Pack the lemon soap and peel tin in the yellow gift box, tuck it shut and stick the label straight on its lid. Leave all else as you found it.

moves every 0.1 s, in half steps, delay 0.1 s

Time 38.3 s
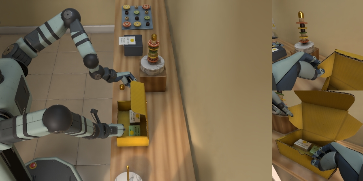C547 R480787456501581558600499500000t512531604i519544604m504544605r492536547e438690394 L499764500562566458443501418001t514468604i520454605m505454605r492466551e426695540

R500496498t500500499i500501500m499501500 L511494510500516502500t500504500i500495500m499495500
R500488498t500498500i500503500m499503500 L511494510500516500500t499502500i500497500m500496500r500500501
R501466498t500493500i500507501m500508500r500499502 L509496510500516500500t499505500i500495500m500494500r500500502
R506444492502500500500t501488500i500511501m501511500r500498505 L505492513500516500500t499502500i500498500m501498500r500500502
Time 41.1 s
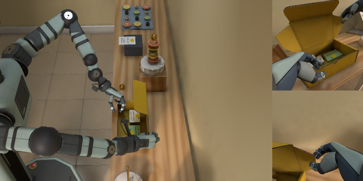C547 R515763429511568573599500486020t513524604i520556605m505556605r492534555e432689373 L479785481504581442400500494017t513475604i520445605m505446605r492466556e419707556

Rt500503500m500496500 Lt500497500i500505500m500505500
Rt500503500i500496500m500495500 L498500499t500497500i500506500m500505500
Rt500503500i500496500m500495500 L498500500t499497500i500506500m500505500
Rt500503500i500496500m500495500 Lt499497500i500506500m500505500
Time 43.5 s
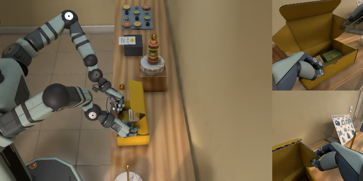C547 R500766439565564540553499415001t515531604i521545605m507545605r492534551e435685413 L479786481504581442400500494001t512470605i521457606m504456605r492466551e419708556

Rm500500499 Lt500502500i500494501m500497500
Ri500499499 Lt500503499i501492500m500497500
Rt500501499m501499500 Li501491500
Ri500498499 Lt501501500i500495499m500498500r500500501
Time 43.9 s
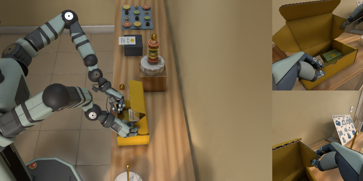C547 R500766440565564540553499415001t514532604i521546605m507546604r492534551e435685412 L478786481504581441400500494006t511472604i521453607m504453605r492466551e419708556

R497498497 L500500498t501499500i499497499r500500503
R497498497t499502499 Li499500500m501498501r500500504
Rm500498499 L498500499
Rt498500500i498499500m497498500r500500504 Li500501500m501499500
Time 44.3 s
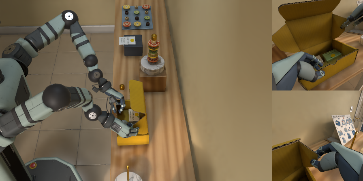C547 R500766439565564540553499415001t514532603i521545605m508545605r492534551e435685412 L479786481504581442400500494009t512472604i520449606m505451605r492466554e419708556

Rt499504499i498498499m497496499r500500503
Rt500508498i498496499m497495498r500501499
R502500491499492502500t501504499i500498499m500498499r500500498 Lt500503500i500496500m500496500
R507498480499480504500t501500500i501501500m502500500 Lt500507500i500492500m500492500
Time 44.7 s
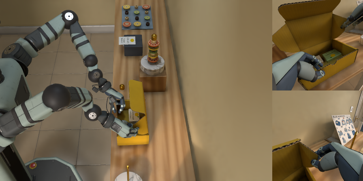C547 R500766439565564540554499416000t513532603i520545605m505544605r492534552e435685412 L479786481504581442400500494009t512472604i520450605m505451605r492466555e419708556

R512496474499476504500t501499500m502501500 Lt500509500i500491500m500490500
R513494478499478502500t500499500m501501500 Lr500500501
R511494485498482500500m500500499 L500494498
R508494490500484500500i500501500 L498484500
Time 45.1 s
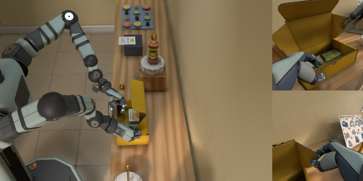C547 R503766435556567549566499425003t514531604i521546605m507546605r492534552e434682401 L479786480504581442400500494026t512480604i520441605m505441605r492466555e419708556

R508494490500484500500t500497500i500503500m501502499 L499466502500502500500
R509492487500482500500t500493500i500508500m501508499r500500501 L500444508502502500500
R509482487494476500500t500496500i500505500m500504500 L506424525503506497500
R508462492487466499500t499494501i500506501m499508501r500500502 L517414549505510495500
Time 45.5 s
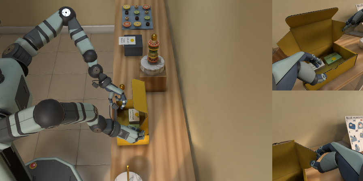C547 R505765434550567555575498434011t514527604i521550604m508550604r492534552e433681392 L479778482504581442400501495028t512481604i520441605m505440605r492466556e417704557

R505446497481456497500m498504501r500500502 L524412570507512494500
R504438501478452495500t499493501i500506501m498507501r500500502 L524410579508514492500e446480532
R512444497476446494500t499495500i499504500m499503500r500500502 L533414574508516492500
R525460494473442492500t500493500i499506500m499505500 L547422564508518492500
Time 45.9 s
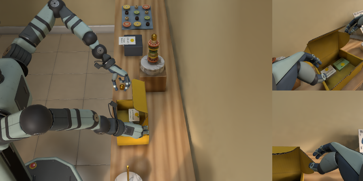C547 R507754433534574558591489461023t513521605i521556606m506557605r492534554e427676383 L484759497503584446400506505028t512481604i520441605m505440605r492466556e406697563

R538478488471438493500t500497500i500502500m500501500 L566436549510518491500i500499500
R544490487469434493500t500495500i500504500m500504500 L582452533510520491500
R541502492471436493500t500497500 L580470515510518491500t500503500i500497500m500497500
R532518504471440493500t500494500i500506500m500506500 L561488503508514492500
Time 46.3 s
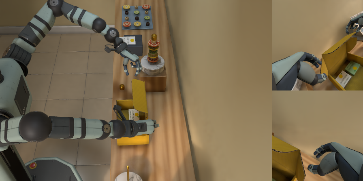C547 R514750431513585551598481508032t513516605i520560605m506560605r492534555e427679378 L498747507500587451402511519029t512481604i520440605m505440605r492466556e407693560

R518528516476448494500t500498500i500502500m500502500 L542498496504510493500t500504500i500497500m500497500
R507532521482460494500t500495500i500505500m500504500 L534502496505508495500t501504500i500497500m500497500
R502524516489476497500t500493500i500506500m500506500 L532504494505508495500i500497500
R500512508i500507500m500507500 L533508492505508495500t500504500i500496500m500496500
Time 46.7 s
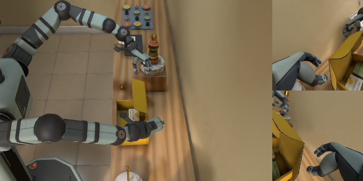C547 R518757434501592539588481543041t513511605i520565605m506565605r492534555e434687383 L508747507501590456405514527037t512485604i520436605m505436605r492466556e415694553

Rt500497500 L530514486505510495500
R496500499500500500500 L522526482506512492500t500505500i500495500m500495500
Rt500501500 L516532482506514492500t500502500i500498500m500498500
L510534483506514492500t500504500i500497500m500497500
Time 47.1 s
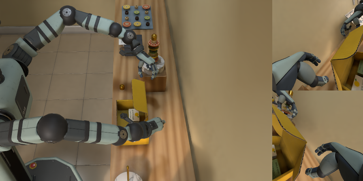C547 R518758435500593537587482545051t512507605i520571605m506571605r492534555e436688384 L514751504501591459408517535045t512489604i520432605m505432605r492466556e422697548

L503526487505510495500
L499512494
hold
hold
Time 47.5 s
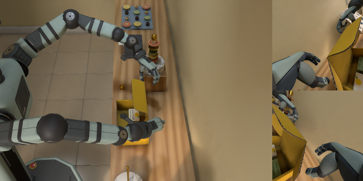C547 R518758435500593537587482545051t512508605i520571605m506571605r492534555e435688384 L516756502501592462411518541050t512492604i520430605m505430605r492466556e425700545

L498498499
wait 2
R498498500
R498496500
hold
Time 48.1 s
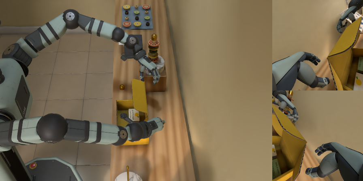C547 R518758435500593537587482545051t512508605i520571605m506571605r492534555e435688384 L516756502501592462411518541050t512492604i520430605m505430605r492466556e425700545

hold
hold
R490498511500496500500 L483498498501498498500
R483496523502494500500 L470498495501496498500
R473494532501494498500 L462498487501496498500
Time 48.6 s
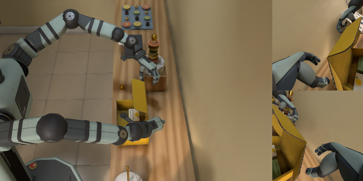C547 R518757435500593537587482546051t512508605i520571605m506571605r492534555e435688384 L515756502502592462411519541050t512492604i520430605m505430605r492466556e424699546

R469496534500496498500 L462498479500496500500
R470500536 L467500469500498500500
R474500537 L476500463
R475504531503498495500 L479504466498502492500t502499501
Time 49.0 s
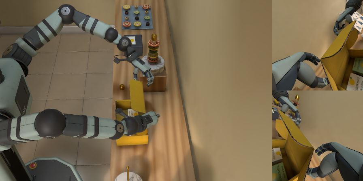C547 R513757443499593538585481549051t511508605i520571605m506571605r492534555e434685387 L508756498504593462410519538051t511493604i520430605m505430605r492466556e420696549

R473506523507498488500t503501500 L475508475494502485500e491518523
R468512510512496481500 L466512488490504478500t503498501
R462516503516494473500 L460514496487506474500t503497500
R458520498517494471500t503505500i500498500m500498500 L461520500486508470500t503495500i499502500m500502500r500500499
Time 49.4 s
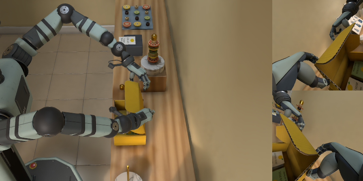C547 R508758447506591541582472549053t510506604i520571605m506571605r492534555e433683386 L504757493512591459413529539051t510494605i520430605m505430605r492466556e417698554

R460524498517492471500t503509500i500496500m499496500r500500498 L463526499484508469500t502492500i499504500m500504500r500500497
R464526497517488471500t503512499i499494499m499494499 L465528500484512469500t502500500i499500500m500500501r500501500
R466530496519486470500t503500501i500501500m500501500r500500501 L465530500484514471500t502501500i500499500m500499500r500500501
R469530493517480471500t504496501i500502500m500502500 L468530502486520470500t503503500
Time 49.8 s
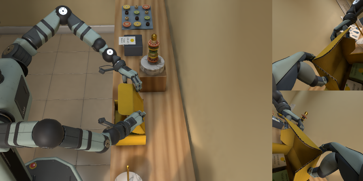C547 R500762447520583553571451550042t510513604i520567605m505567605r492534554e434689378 L497762493527582449424551541044t511488604i519432605m505432605r492466554e412707563

R471532491516474471500i500502500m500502500 L470532503488528470500
R475532490508466473500t504496500m500501500 L472534505496538474500t503500500i501502500
R477534489500458477500 L477534506505544478500t503500500m500501500
R481530490491454482500i500501500 L481532507513546484500
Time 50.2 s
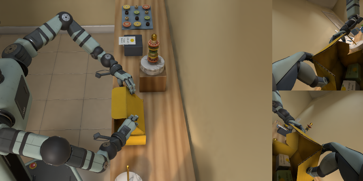C547 R495769446524572565550434556047t513509605i520569605m505569605r492534556e438703372 L491767493532572438445567549049t512491604i520428605m505430605r492466556e411717565

R485524489487458489500t499498500i500502500m500502500 L485524508516540490500t501499500i500501500
R496502491484482502500t498499500i500502500m500503500 L495502505517516504500t499499500m500499500
R502482493481506515500m500502500 L503482505518492516500t499501500i499500500m500498500
R505468497480520519500t499497500i501503500m500504500 L507466504518480522500t498505500i500497500m500495500
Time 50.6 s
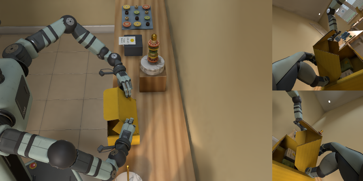C547 R493774444513576563529436571052t514507605i520572605m505571605r492534556e440708374 L489772495521577439463564567049t514491604i520428605m505431605r492466556e415717562

R507468494479524522500t499498500m500502500 L506466507518476524500t499502500i500500499m500498500
R508472492481530530500t500496500i501505500m500504500 L506472509516470531500t499505500i500497500m500496500
R508474492484536537500t500498500i500501500m500501500 L506476509512464538500t500502500i500499500m500499500
R506476492488540544500t500496500i500503500m500504500 L506476509507458546500t500505500i500495500m500495500
